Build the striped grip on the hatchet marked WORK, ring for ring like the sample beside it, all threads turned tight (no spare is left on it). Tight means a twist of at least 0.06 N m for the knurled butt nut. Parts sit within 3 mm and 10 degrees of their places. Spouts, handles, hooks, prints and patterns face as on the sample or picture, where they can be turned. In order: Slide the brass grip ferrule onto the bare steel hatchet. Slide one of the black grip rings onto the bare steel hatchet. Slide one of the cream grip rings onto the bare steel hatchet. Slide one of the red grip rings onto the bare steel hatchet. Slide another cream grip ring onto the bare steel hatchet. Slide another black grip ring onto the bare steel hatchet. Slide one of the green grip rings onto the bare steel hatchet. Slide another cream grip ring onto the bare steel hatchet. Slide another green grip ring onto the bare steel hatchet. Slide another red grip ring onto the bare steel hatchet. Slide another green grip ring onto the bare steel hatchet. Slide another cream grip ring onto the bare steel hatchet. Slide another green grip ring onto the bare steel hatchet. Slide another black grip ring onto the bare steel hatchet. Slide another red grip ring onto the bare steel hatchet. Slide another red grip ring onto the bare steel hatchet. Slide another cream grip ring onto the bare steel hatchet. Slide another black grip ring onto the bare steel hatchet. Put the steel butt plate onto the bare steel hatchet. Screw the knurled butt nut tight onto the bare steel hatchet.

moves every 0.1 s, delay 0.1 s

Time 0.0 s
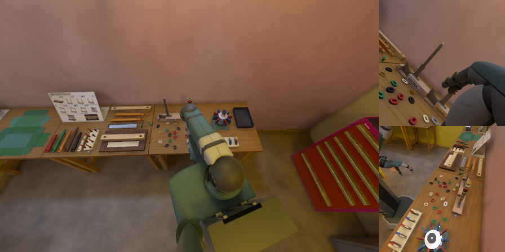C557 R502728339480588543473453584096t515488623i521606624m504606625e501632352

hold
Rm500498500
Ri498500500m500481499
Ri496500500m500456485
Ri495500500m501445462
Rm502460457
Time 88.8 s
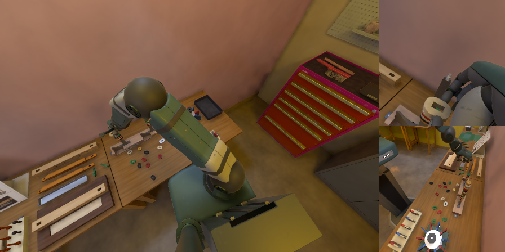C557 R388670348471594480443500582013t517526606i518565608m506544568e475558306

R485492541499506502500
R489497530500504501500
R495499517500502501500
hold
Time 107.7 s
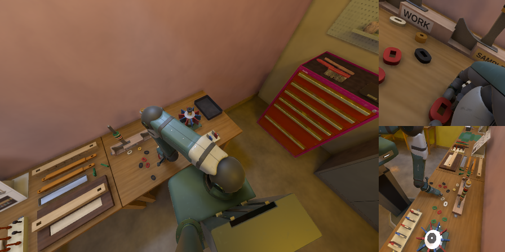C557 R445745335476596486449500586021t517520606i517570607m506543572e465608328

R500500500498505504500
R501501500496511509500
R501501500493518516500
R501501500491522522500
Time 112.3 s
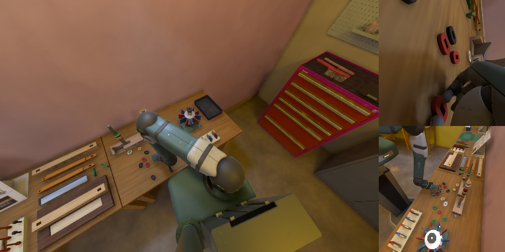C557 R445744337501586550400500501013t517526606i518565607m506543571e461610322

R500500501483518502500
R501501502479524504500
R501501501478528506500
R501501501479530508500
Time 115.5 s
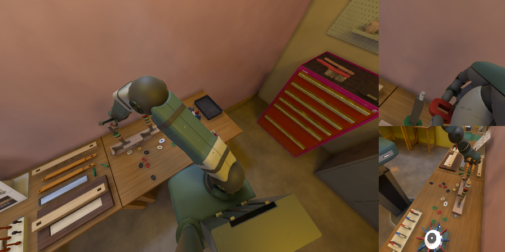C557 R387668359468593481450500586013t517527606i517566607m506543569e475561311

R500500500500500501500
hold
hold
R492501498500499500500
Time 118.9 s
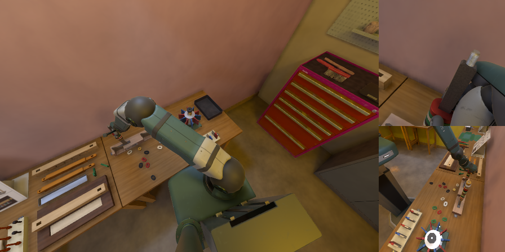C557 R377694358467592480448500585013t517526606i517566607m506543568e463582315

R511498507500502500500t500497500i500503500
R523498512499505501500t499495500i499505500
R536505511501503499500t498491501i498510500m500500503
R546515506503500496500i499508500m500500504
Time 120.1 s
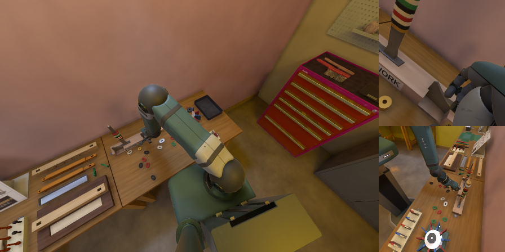C557 R427716359488599491440500580029t516516607i516577607m506543574e472580326

R556530497506495492500
R556530497506495493500
R555530497506496493500
R552528497506497493500
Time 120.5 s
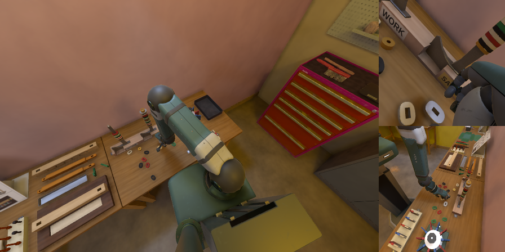C557 R451729358499600499434500575029t516516607i516577607m506543574e476589335

R542522498505498495500
R530516499503499496500
R516508500502500498500
hold
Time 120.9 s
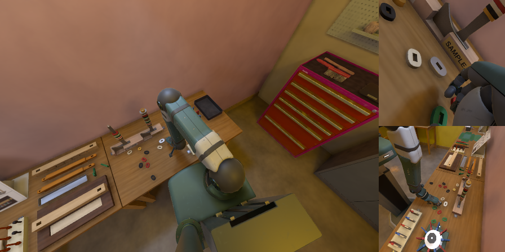C557 R469739356507600506432500573029t516516607i516577607m506543574e482599342

R501500501
hold
hold
hold
R500503508499503501500
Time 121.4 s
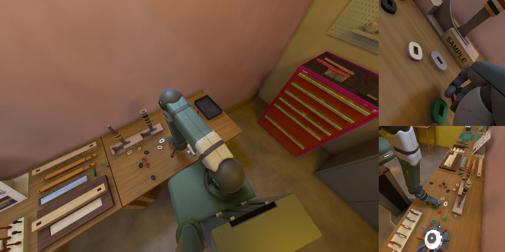C557 R470740357507599507432500573029t516516607i516577607m506543574e483599343

R500507514498505501500
R500509512498504501500
R500509507499502501500t500505499i500495500
R501508502500501501500
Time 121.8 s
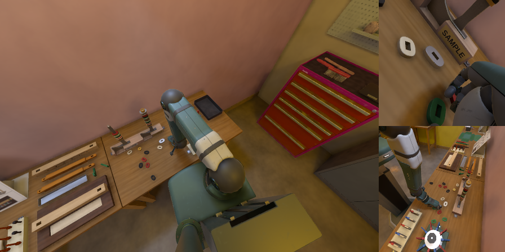C557 R470743360507600505436501577029t516516607i516577607m506543574e484601344

R501508501t501505500i501495500
Ri501495500
R500501500500500500500t500499500i500498500
Rm500500499
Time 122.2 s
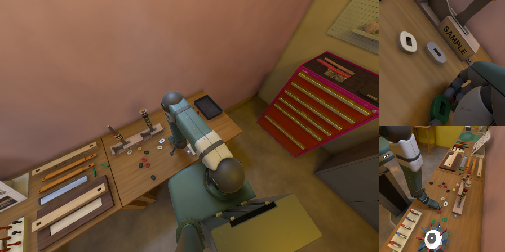C557 R470745361506600505437500577021t517521606i517572607m506543574e484604345

R500501500m500500497
Rt500502500i500499500
Rm500500497
R500501500501499499500i500498500m500500497
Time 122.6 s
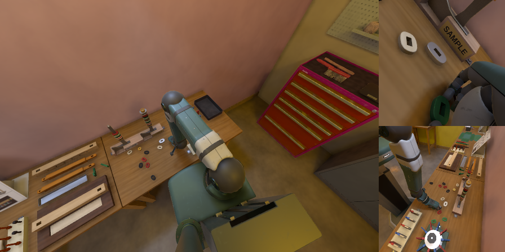C557 R470745361506600505437500577022t516520606i517571607m506543571e484604345

R499500499503493496500t500502499
R497500498507485493500
R494500498514475489500
R493500497519469486500
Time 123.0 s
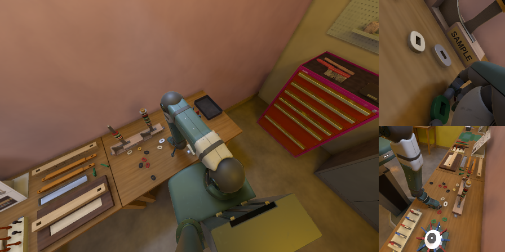C557 R469745361512598514426500567021t516522606i517571607m506543569e483604344

R492500496524467487500
R492501495526470489500
R493500496523477492500
R495500497517484495500t500501500
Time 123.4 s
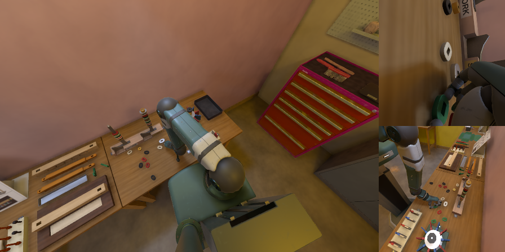C557 R466744361514584552404499527020t516522606i517571607m506543568e478610341

R497501498510492498500t500501500i500499500
Rt500499500i500501500
R500500500t499496500i499503500
Rt498495501i500505500
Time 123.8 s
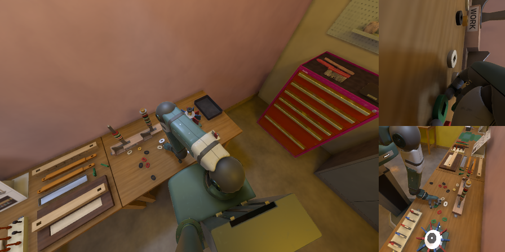C557 R465744361511576564401500517021t516521606i517572608m506543568e476615340

Rt499496501i499504500
Rt500498500i499503500
Ri500502500
Ri500501500
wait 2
R500500501493505501500
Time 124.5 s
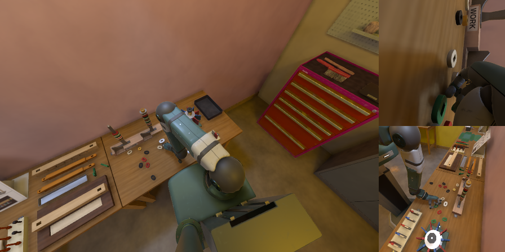C557 R465744361511577563402500517028t515517607i516577608m506543568e477615340

R500499501486511503500
R501499502478519507500m500500501
R502498502473527510500m500500503
R502498502472533514500m500500504
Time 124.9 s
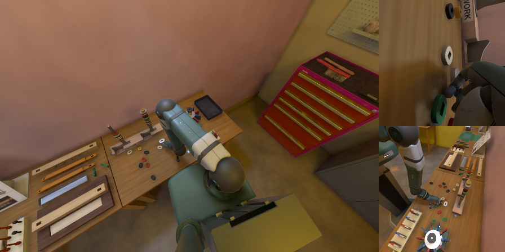C557 R465744361515587546405499532028t515517607i516577608m506543569e478609341

R502499501474537517500t501504500i500495500m500500505
R502500501478539520500t501502500i500498500m500500502
R502500501482540522500t501503500i500496500m500500502
R502501500485540525500i500499500m500501500
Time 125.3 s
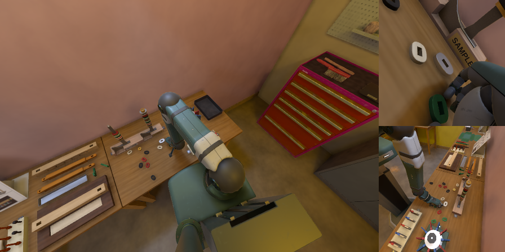C557 R466744360508599509430499571026t516518607i516575608m506543573e481604343

R502501499488538527500i500498499m500500498
R502502498492534528500t500499500i500499500m500501500
R503502499495530529500t500500499i500498500m500500499
R503502499498522524500t500503500i500496501m500500501
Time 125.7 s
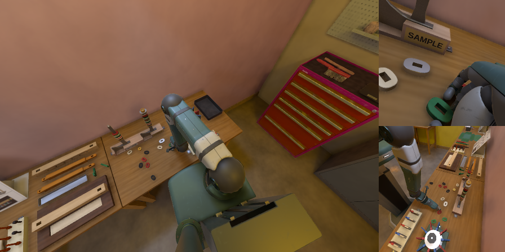C557 R465744359465594495485500599023t516520607i517573607m506544573e483609345

R501502499500514517500i500495500m500500501
R500501500500507509500t501503500i501495500
Rt501504500i501495500
Ri501495500
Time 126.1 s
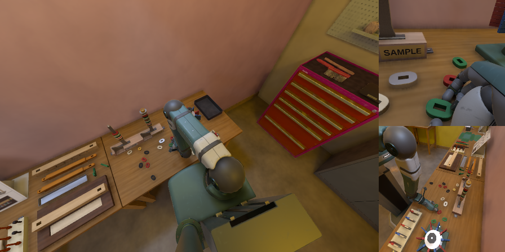C557 R464745359442581504508501600018t517523606i517568608m506544574e484618345

R501500500501500500500t500503500i500495500
Rt500499499i500499499
Rt500500499i500499499m500500498
Rt500502499i501497499m500500497
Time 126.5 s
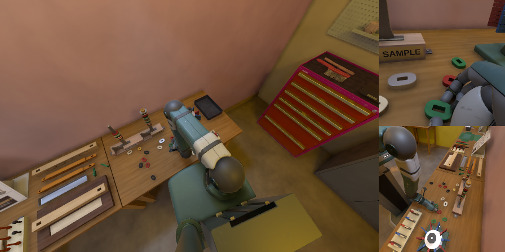C557 R464745359441581505508500600014t517525607i518564608m506544574e484618345

Rt500503500m500500497
R499500500500499499500m500500497
R499500500500496495500i500497499m500500497
R500501500500492490500
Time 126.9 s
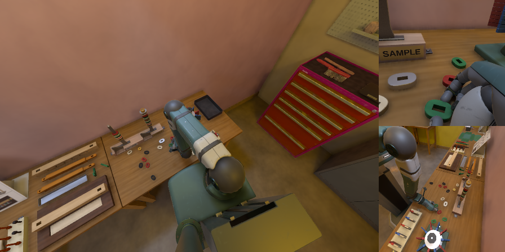C557 R464745359442581505508500600013t518526607i518564608m506544570e484618345

R500501501500488484500
R499501501500484482500
R499502500501485485500
R499500500501489489500
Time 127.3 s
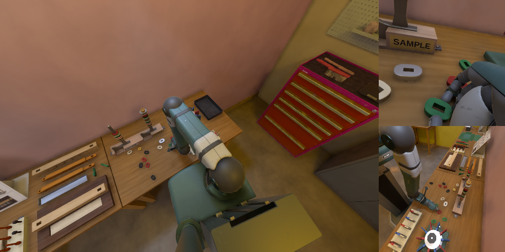C557 R465745359459591497492500600013t519526607i518564608m506544568e484612345

R498490500501494494500
R493477500500496498500
R479467500500496501500
R465462501500495502500
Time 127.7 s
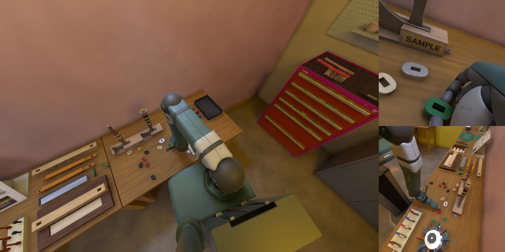C557 R464741359469595494480500598013t518526607i517564608m506544568e483604344

R457460502499494502500
R455459501499494502500
R454458501499494502500
R454459501499494502500
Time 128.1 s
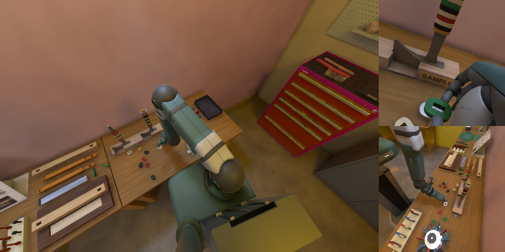C557 R448724360467594491472500596013t518526607i517564608m506544568e478588336

R454459501499495502500
R455459501499496502500
R455459501500496502500
R455459501500496502500
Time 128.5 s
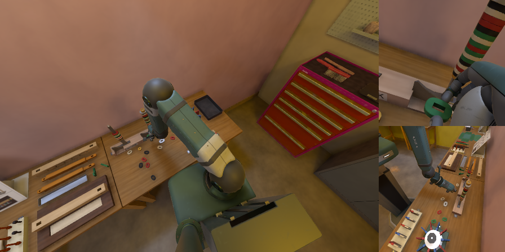C557 R429707361466593487466500594013t518526607i517564608m506544568e476574326

R455459501499496502500
R455459501499497502500
R455459501499497502500
R455460501499497502500
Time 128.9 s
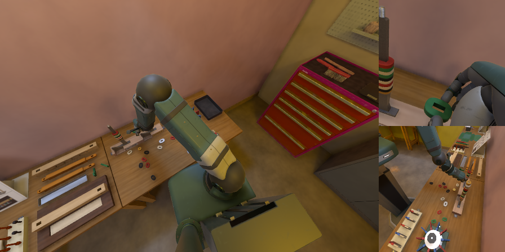C557 R412691361464592485461500592013t518526607i517564608m506544568e476565318

R456460501499497502500
R459462501499497502500
R467469501500498502500
R477479500
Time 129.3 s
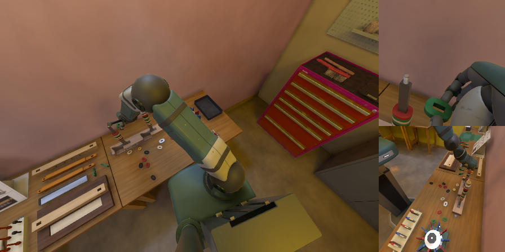C557 R391672362463591482457500590013t518526607i517564608m506544568e476561313

R488489500
R496496500500500501500
hold
hold
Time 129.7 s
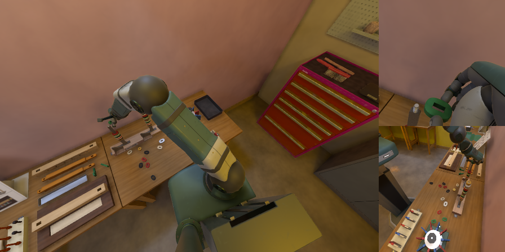C557 R385666363462590481456500590013t518526607i517564608m506544568e475561312

R493501496501497499500
R485501493501495497500
R482502492501494496500
R484501493502494497500
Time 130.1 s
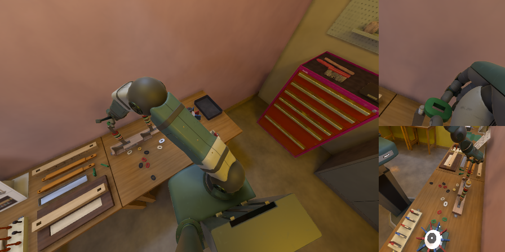C557 R383667361463591481453499588013t518526607i517564608m506544568e473563311

R491502495
R497502498
R500502499
R500503500
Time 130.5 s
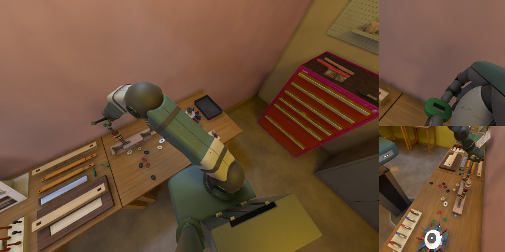C557 R378668359468592480448500585013t518526607i517564608m506544568e471565311

R500505500
R500506500
R500508500
R500509500
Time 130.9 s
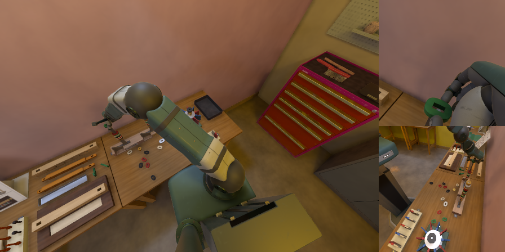C557 R378670359467592480448500585013t518526607i517564608m506544568e471566311

R501510500498503502500
R501512500497505505500
R501521500498504504500
R500530500
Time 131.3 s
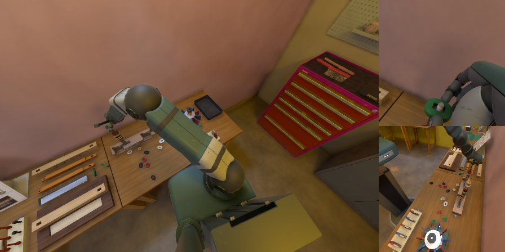C557 R378674359464591480451500587013t518526607i517564608m506544568e469568312

R499535500
R500534500
R500526500
R500517500
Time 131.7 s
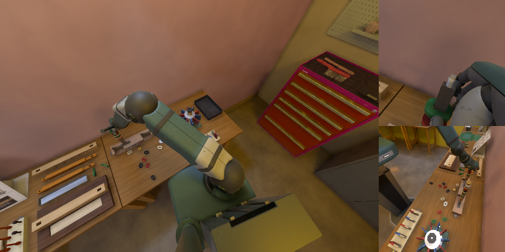C557 R378687359462590479452500588013t517526607i517564608m506544568e465577314

R500508500
hold
hold
R500501501500500499500t499500500i500498499
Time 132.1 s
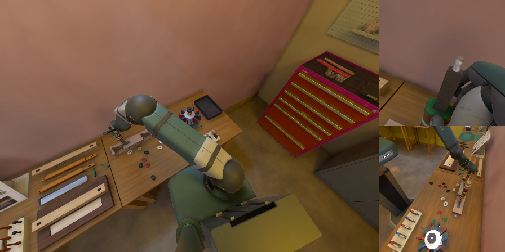C557 R378692359462590480452500588013t517526606i517565608m506544568e464580315

R500501501500499499500t499500500i500499500
R500501501501499499500t500498500i500502500
R502500501501499499500t500499500i500501500
R511499506500502500500t500497500i500503500
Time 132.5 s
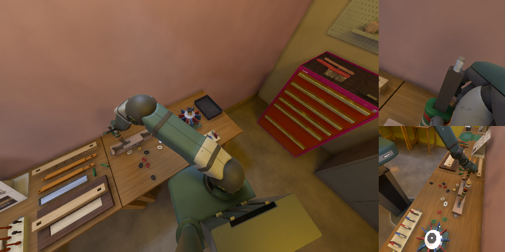C557 R378692359463591480451500587015t517525606i517566608m506544568e464580315

R522499511499504500500t499495501i499506500
R532507508501501497500t498491501i498512499m500500503
R539517502504496493500t499493500m500500504
R543529495507491490500m500500504
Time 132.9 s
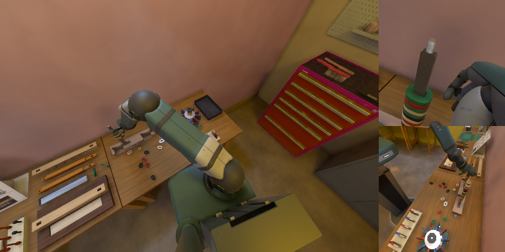C557 R388694362466592481453500588026t516518607i516575608m506544570e467577317

R545536492508487488500t500499500i500501500m500500503
R546539490509485487500
R547539489510484487500
R546538489510483488500
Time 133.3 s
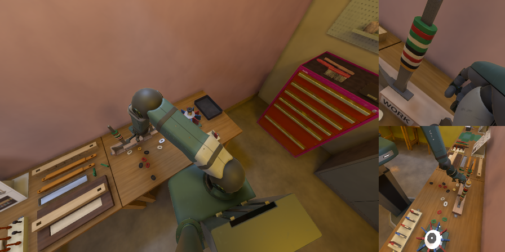C557 R405707359483598487439499579030t516516607i516578607m506544574e468579320

R546539489511482489500
R546538489512482490500
R546538489512483491500
R544536489512484492500
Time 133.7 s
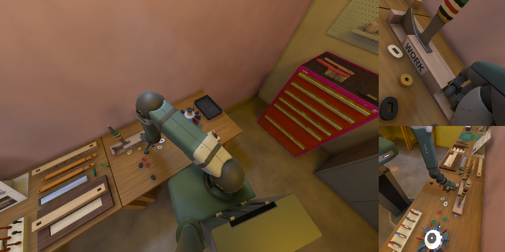C557 R428725354502600504419499559030t516516607i516578607m506544574e468586325

R540533490512486493500
R532526493509489495500
R522518495506493496500
R511509498503496498500
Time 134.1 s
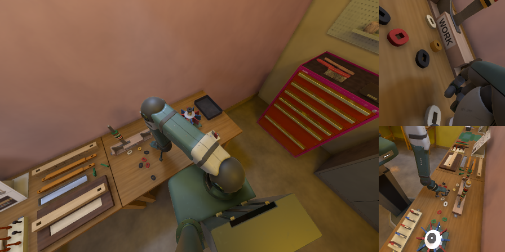C557 R443738350509598520409500542030t516516607i516578607m506544574e468597329

R504503500
hold
R500500500500500500500
R500500501
R498503507503496499500
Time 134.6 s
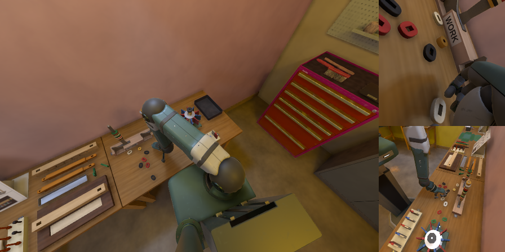C557 R445739350510597522409500540030t516516607i516578607m506544574e468599330

R495505512506493498500
R495507512506493498500
R497509509505495498500t501505499i501495500
R499509504
